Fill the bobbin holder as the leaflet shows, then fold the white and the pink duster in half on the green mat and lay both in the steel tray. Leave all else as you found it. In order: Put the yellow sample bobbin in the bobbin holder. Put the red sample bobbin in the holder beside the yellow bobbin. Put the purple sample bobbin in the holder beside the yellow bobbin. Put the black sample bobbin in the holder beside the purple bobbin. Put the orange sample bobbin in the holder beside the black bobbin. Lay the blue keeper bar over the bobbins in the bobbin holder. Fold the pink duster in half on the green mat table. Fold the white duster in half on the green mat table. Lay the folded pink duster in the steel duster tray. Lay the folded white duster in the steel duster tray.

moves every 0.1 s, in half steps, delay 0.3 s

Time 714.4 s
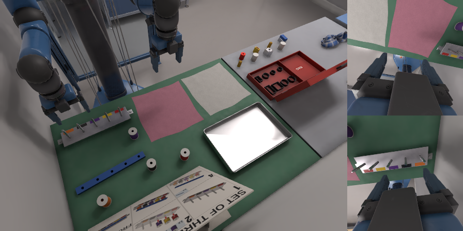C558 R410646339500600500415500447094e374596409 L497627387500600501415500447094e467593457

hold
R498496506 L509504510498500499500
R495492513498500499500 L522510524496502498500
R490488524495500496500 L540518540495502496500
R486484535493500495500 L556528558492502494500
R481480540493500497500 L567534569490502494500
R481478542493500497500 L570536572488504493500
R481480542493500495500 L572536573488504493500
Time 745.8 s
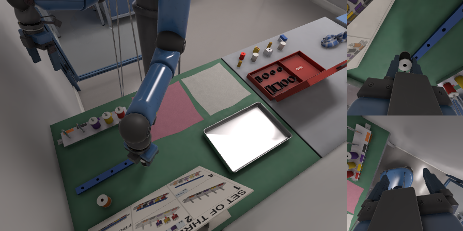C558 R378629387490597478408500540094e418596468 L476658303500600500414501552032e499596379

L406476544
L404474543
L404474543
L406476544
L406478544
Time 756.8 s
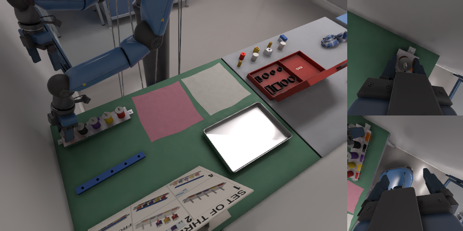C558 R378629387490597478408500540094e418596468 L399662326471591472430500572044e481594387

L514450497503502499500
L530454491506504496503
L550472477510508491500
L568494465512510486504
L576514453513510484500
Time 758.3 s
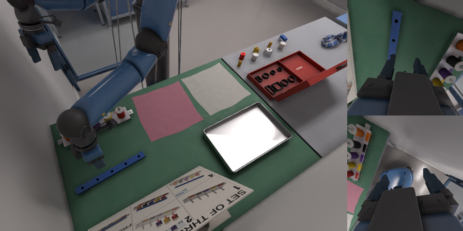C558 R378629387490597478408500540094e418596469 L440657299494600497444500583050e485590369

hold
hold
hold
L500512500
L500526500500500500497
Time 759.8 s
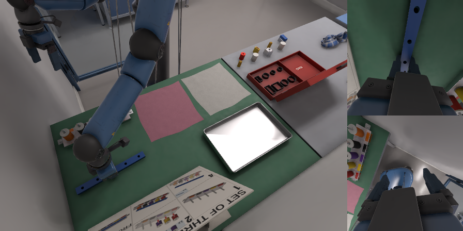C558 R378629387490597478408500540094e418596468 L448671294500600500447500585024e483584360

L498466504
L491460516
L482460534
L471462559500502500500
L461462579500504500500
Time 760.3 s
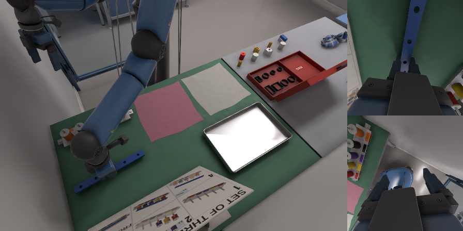C558 R378630387490597478408500540094e418596469 L447667295500600500447500585024e484586362

L455460588
L453456587502502501500
L453456587502504501500
L455458588
L456466586503502499500
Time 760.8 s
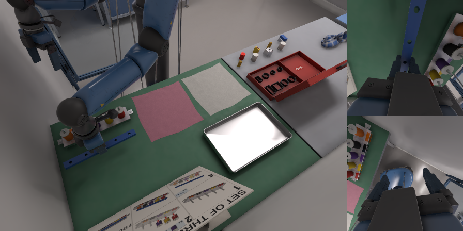C558 R378629387490597478408500540094e418596468 L439657311500600499448501586024e486593376

L456478579503502499500
L467496560500502500500
L480510537
L491510516
hold
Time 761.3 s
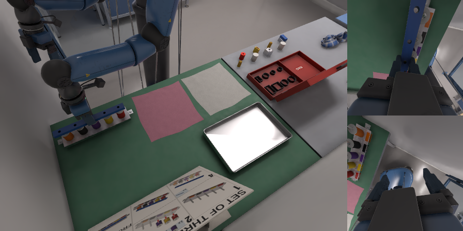C558 R378629387490597478408500540094e418596468 L426647337500600500451500587024e487596387

hold
hold
L500508500500502500500
L500518500
L500520500
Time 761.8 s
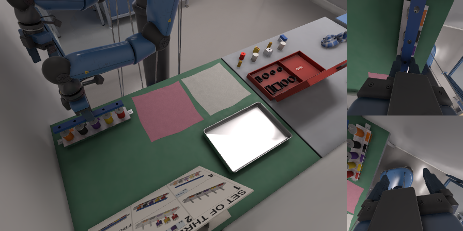C558 R378629387490597478408500540094e418596468 L424649340500600500451500587024e487596389

L500520500
L500518500
L500516500499500502516
L500510500
L502504501500500500500
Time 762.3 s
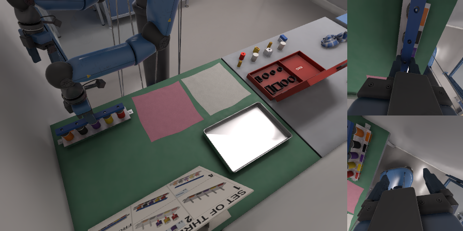C558 R378629387490597478408500540094e418596469 L424654340500600500452500588024e487596389

hold
L500500500
hold
hold
hold
hold
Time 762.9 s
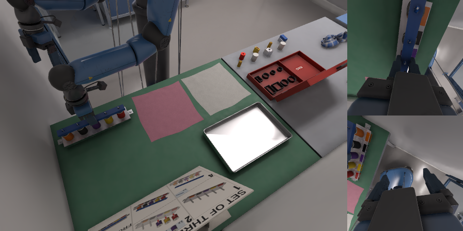C558 R378629387490597478408500540094e418596468 L424656340500600500452500587024e487596389

hold
L499486502
L499472502
R500500500 L500464500
R498502499500496500500 L500462500500502500500
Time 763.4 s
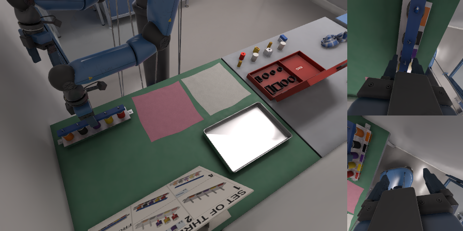C558 R378629387490597478408500540094e418596468 L424655340500600500452500587040e487596389

R497506497500490500500 L497464503502504501500
R496508494500486500500 L492468503502508501500
R495508496502488501500 L496476500501508498500
R497506497502490501500 L498484499501506498500
hold
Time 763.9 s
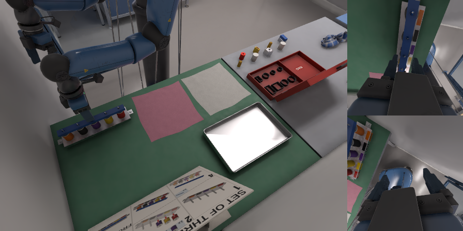C558 R378630387491597477407500536094e418596468 L424647340499600500453500588040e487596389

R500500500
L502498501
hold
hold
hold
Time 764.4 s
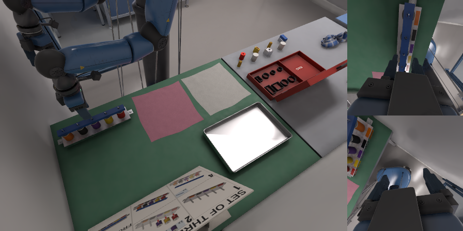C558 R377631386492597478404499529094e418597467 L423643340500600501457499590040e486596388

B499501503
B496504511
B491510523
B486515536
L508498501 B481520547
B478524556
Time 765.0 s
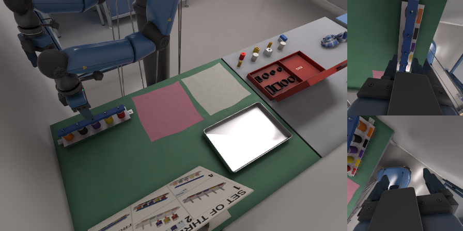C558 R379632385493597477404499527094e419597466 L426643340500600501455500589040e488596389

B475526563
B473528569
B471529572
B470530574
B470529574
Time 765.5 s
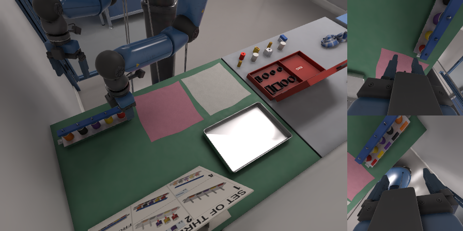C558 R410631375497597477400499507094e430597463 L466643341500600501437499578040e512596400

L501498503500500500500 B472528571
B474527567
B476525561
B479521552
B484517542
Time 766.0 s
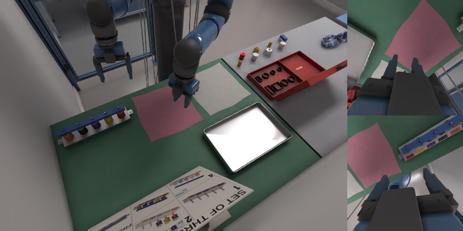C558 R453631373504597477402499479094e447597463 L515643355499600501418499557040e543596425

B489513532
B493508520
hold
hold
hold
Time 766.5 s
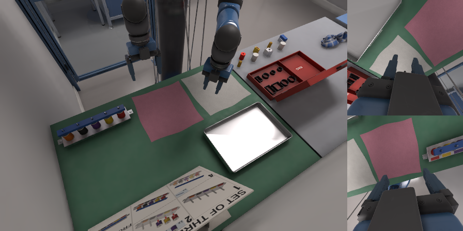C558 R478631377508597477407499462094e458597465 L543642371499600500409499542040e560596446

hold
hold
hold
R502502501500494500500 L498502504500502500500
R500508494502484501500 L492504503500506500500
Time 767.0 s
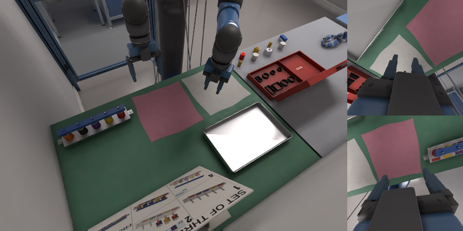C558 R477632376508597478408499462094e458597465 L542643370500600501409499542040e560596447

R496514488504476502500 L486508503500510500500
R495518485504470502500 L482510501500514500500
R498520484505466504500 L481512503500514500500
R500520485505464504494 L482510508500514500503
R499518487503464503500 L484510508500516500500
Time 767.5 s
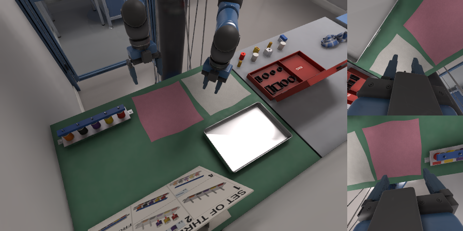C558 R478634375511598481414499449094e459597463 L541644371500600501412499547040e560596448

R497518486503464503489 L482510506500516500506
R497518486505464504500 L480512507500516500500
R495520485505464504490 L481512505498516499508
R496520483502464505500 L481512505500514500500
R496520483502464505495 L481510505499514502500
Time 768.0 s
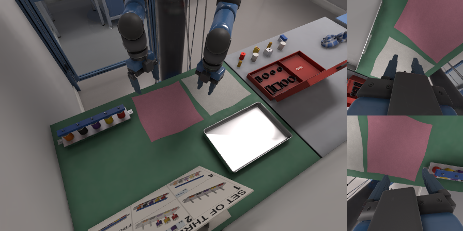C558 R477639371513599489436499423083e461599456 L536647373500600501420499560044e559596449

R497522486502464505500 L482510506499516502500
R497520486500466504496 L482512508500516500504
R498520484500466504500 L482512508500514500500
R496520483502464505495 L482512506500514500500
R495520485502464505500 L481510505500516500500
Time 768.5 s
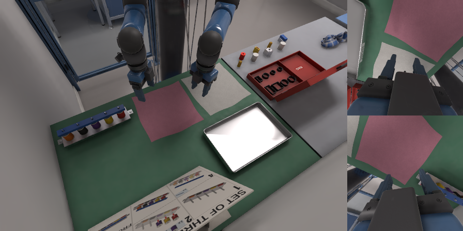C558 R476646366511599496467500406070e462599448 L530651375500600500430499571052e558596450

R496520483500464506496 L481508505500516500505
R496518483498464506500 L482510506500514500500
R496516483500464504497 L482508506500514500500
R496514483500464506500 L482506506497514501500
R496516483498466506500 L482508506497514501500
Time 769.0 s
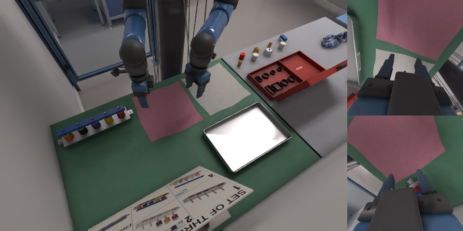C558 R475651362506600500502500400061e463599442 L525654376500600501441500581057e556596450

R496516483498466504500 L484510507500514500500
R495516485498468504500 L485512505500512500500
R496520490498476504500 L488516504500510500500
R499520493498486504500 L492518503500506500500
R500512496499494502500 L497512501
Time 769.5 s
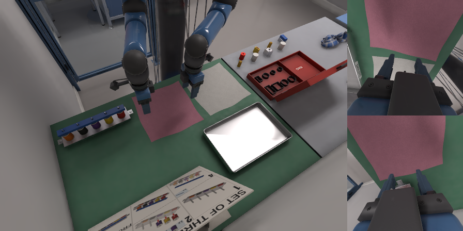C558 R474656357502600501535500406058e463599436 L520656378500600500452500588057e555596450

hold
hold
hold
hold
hold
hold
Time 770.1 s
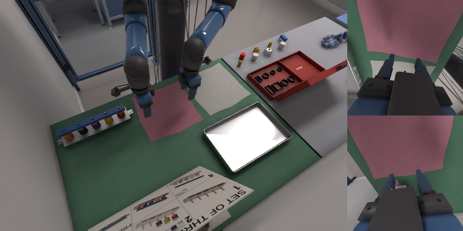C558 R473659356500600500544500410058e464599435 L519660378500600500456500590057e555596450

hold
R498516499 L498516499
R496534498498498499500 L498536499
R496546498 L498546499
R498550499 L496548498
R499540497 L497540497500500500500
R500528500 L501526498
R500514500 L500512500
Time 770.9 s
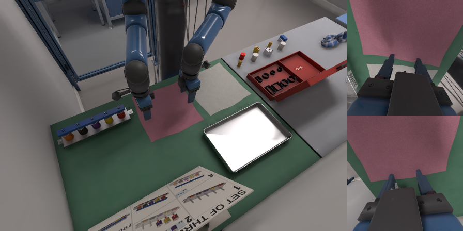C558 R473666355500600500545500411058e464599435 L519666378500600500456500590057e554595449

L501508503
R500508500501500498500
hold
R500508500501500498490 L501508503500500500493
R500506500500500500490 L501506503
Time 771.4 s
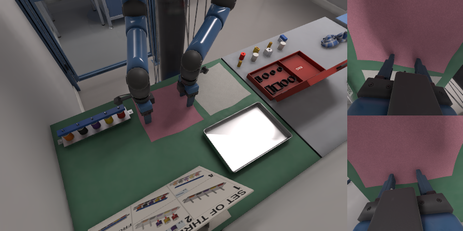C558 R472672355499600499545500411058e464599433 L518672378500600500456500590056e553595447

R500504500500500500490 L502504501502500501490
L502504501503500499490
L501504503501502498490
R499504502501500498490 L498504504500500500490
R499504502500500500490 L498504504500498500490
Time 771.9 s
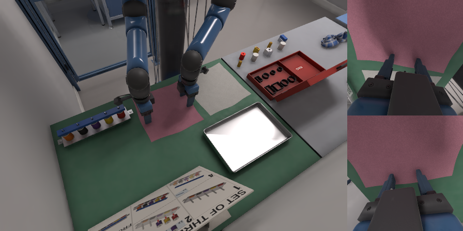C558 R472672355500600500545500411058e464599433 L518672378500600500456500590055e553595447

R500504500500500500490 L501504503500500500490
R501504498500502500490 L502504501500502500490
R501504498501500498490 L503504499500500500490
R501504498501498498490 L503504499500498500490
R500504500500500500490 L503504499500500500494
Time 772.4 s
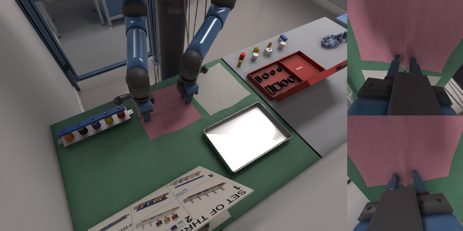C558 R472672355500600500545500411040e464599433 L518672378500600500456500590029e553595447

R500504500500502500490 L502504501500502500491
R500504500500500500490 L500504500500500500500
R500504500500498500494 L500504500502498501495
R500502500500500500494 L502502501
L502502501500502500500
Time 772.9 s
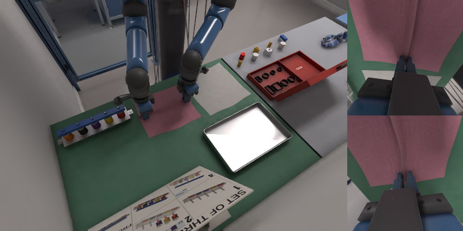C558 R472672355500600500544500410013e464599433 L518672378500600500456500590008e553595447

R501500498 L500500500
R501498498 L502498501500500500500
R501498498501500498495
hold
hold
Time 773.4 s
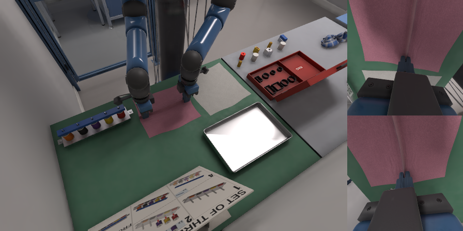C558 R472672355500600500544500410004e464599433 L518672378500600500456500590002e553595447

L499500502
R500496500 L499496502
R501482498497500501500 L501482498
R505464493 L503464493498500499500
R514450477496500498500 L512450477494500498500
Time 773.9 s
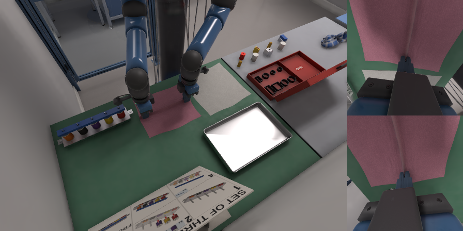C558 R472671355501600500545500410002e464599433 L519672378500600500456500590002e553595448

R521440459492500494500 L521442459492500494500
R527438446490500494500 L529438445490500494500
R531438441490500494500 L531438439488500493500
R532438438488500493500 L530438437488500493500
R531444439487500495500 L530444439488500493500
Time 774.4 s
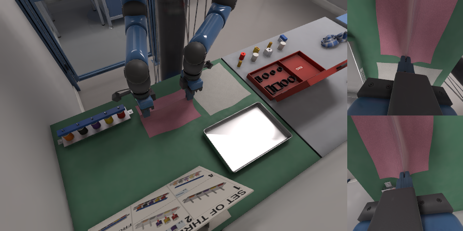C558 R476659348503600495544494411002e464599431 L522659371502600495456505590002e554595447

R524472452487500495500 L527472451488500493500
R517504468492500494500 L517504468491500496500
R500532500498500499500 L500532500498500499500
R486548529504500502500 L486548529504500502500
R477550545507500503500 L477550545507500505500
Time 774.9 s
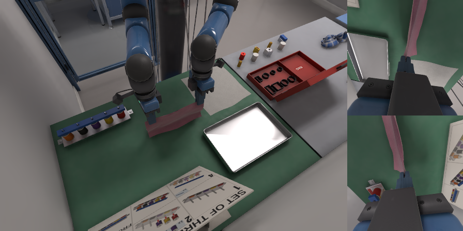C558 R483647333508598484544482412002e466597421 L530647356508598484457517589002e553592440

R473544549508500506500 L473544549510500506500
R475542550510500506500 L475540550510500506500
R476542548510500506500 L475540550511500505500
R476540547510500506500 L476542548511500505500
R476538547511500505500 L477538545510500506500
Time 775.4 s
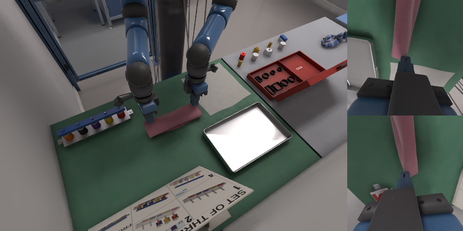C558 R479659342505599489544488411002e465598427 L525659364505599490456511589002e553593443

R479532541509500504500 L481532540508500506500
R483526530507500503529 L484524533507500503529
R491514516 L491514518504500502500
hold
hold
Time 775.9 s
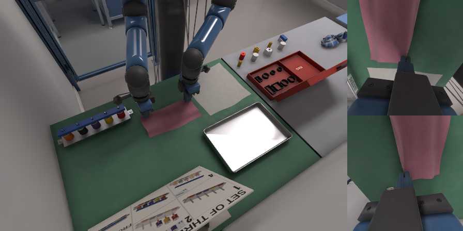C558 R473669353501600498544498410002e464599433 L519669376501600498456502590002e554595448

hold
hold
hold
hold
R499496502 L500496500
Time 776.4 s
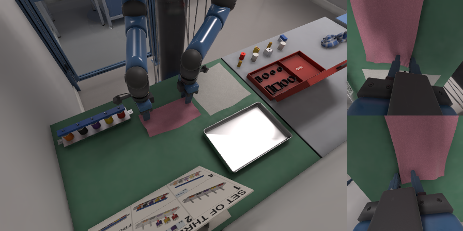C558 R472671355501600500544499410031e464599434 L518671378500600500456500590031e553595448

R499488502 L499488502
R498476504 L498476504
R498462506 L497464507
R496456509 L496456509
R496462509 L496462509
R495474507 L498474506
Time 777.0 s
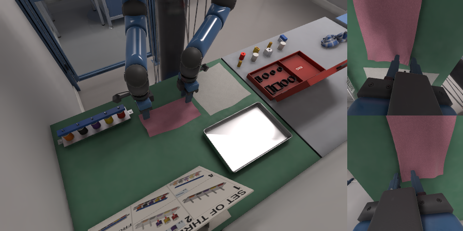C558 R472668356501600500544499410031e463599435 L518668378500600500456500590031e554595449

R497486503 L499486502
R500496500
L500500500
hold
hold
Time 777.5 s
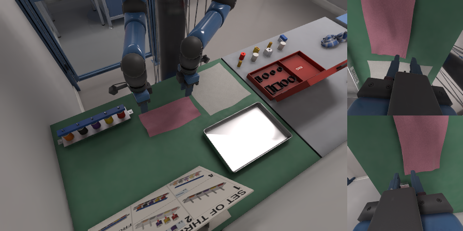C558 R471659358501600500544499410031e463599437 L517660380500600500456500590031e554596451

hold
R498516499 L500516500
R497534497 L499534497
R497544497 L499544497
R497546497499500502500 L499546497
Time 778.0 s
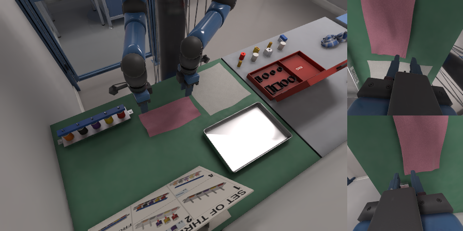C558 R471660357501600500544499410031e463599437 L517660380500600500456500590031e554596451

R498538499 L500540500
R500526500500500500500 L500526500
R500514500 L500512500
R501504498 L501504498
R502504494 L502504494
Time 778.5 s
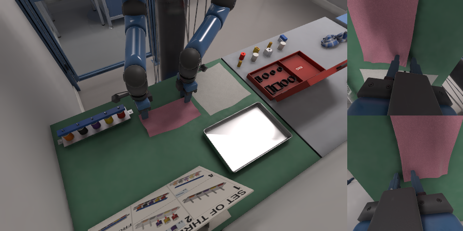C558 R470671357500600500544500410031e463599436 L517671380500600500456500590031e553595449

R504504491502500501492 L504504491502500501492
R505504489 L506504490
R506504490500500500485 L506504490500500500484
R506504492 L506506492
R503504497503500499492 L504504495502500501487
